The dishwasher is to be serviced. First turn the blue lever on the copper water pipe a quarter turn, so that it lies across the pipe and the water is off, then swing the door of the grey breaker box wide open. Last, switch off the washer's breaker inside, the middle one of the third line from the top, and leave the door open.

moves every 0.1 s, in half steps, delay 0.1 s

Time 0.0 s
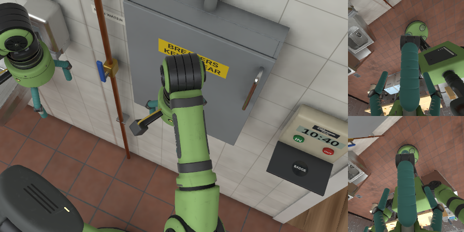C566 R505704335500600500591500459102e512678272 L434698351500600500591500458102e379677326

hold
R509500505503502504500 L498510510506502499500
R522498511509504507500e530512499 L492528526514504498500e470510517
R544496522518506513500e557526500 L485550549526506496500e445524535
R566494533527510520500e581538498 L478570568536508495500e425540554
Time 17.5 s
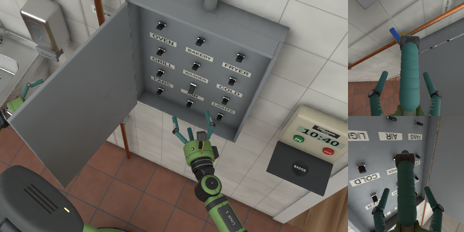C566 R519783375480511597416550477102e558771255 L400820412584500554499400500102e328768342

hold
hold
hold
hold
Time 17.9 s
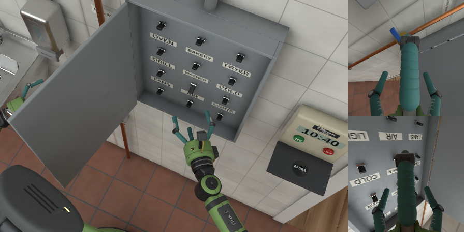C566 R519783375480511597416550477102e558771255 L400820412584500554499400500102e328768342

hold
hold
hold
hold
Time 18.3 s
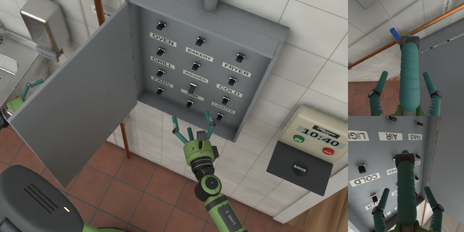C566 R519783375480511597416550477102e558771255 L400820412584500554499400500102e328768342

done
